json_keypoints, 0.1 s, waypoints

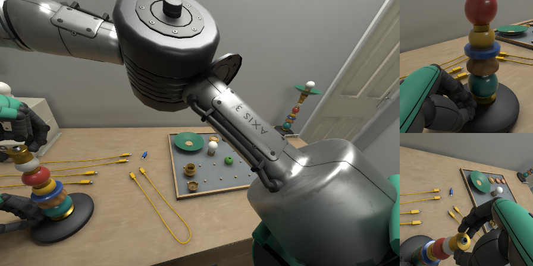R 525 45 253, -1 -1 -100, 34 -94 1, 23, tips 15 27 124, 24 65 125, 7 65 126, -10 43 56, -22 42 51. L 528 94 40, -20 -58 -79, -73 62 -28, 0, tips 14 -42 124, 22 -52 126, 4 -52 125, -12 -49 120, -28 -53 109. Base. Head -41 24. Camera 171 -60 473, 58 -60 -55, -64 -76 15
{"right": {"points": [526.4, 47.1, 373.3, 517.9, 65.5, 253.1, 532.5, 25.2, 253.5], "thumb": [14.5, 27.2, 124.2], "index": [23.9, 65.3, 125.4], "middle": [6.5, 64.7, 125.7], "ring": [-10.4, 42.8, 55.9], "little": [-21.7, 41.6, 50.7]}, "left": {"points": [552.3, 163.6, 134.8, 520.7, 99.9, 37.6, 535.4, 87.4, 43.1], "thumb": [14.3, -42.5, 123.6], "index": [21.6, -51.8, 125.8], "middle": [3.9, -52.1, 124.6], "ring": [-11.9, -48.8, 120.3], "little": [-28.0, -53.1, 109.4]}, "base": [0.0, 0.0, 0.000], "head": [-0.714, 0.418]}

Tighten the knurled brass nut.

{"right": {"points": [528.3, 46.7, 371.3, 503.2, 53.8, 251.5, 551.1, 36.8, 251.2], "thumb": [13.3, 22.6, 124.3], "index": [23.8, 69.9, 125.3], "middle": [6.6, 69.8, 125.5], "ring": [-9.7, 43.1, 55.7], "little": [-21.0, 40.8, 51.5]}, "left": {"points": [552.6, 162.0, 127.0, 519.6, 99.3, 29.6, 534.2, 86.8, 34.8], "thumb": [15.5, -44.9, 122.9], "index": [20.8, -49.1, 124.9], "middle": [4.2, -51.8, 125.0], "ring": [-12.4, -51.9, 121.8], "little": [-27.9, -53.1, 109.4]}, "head": [-0.700, 0.414]}
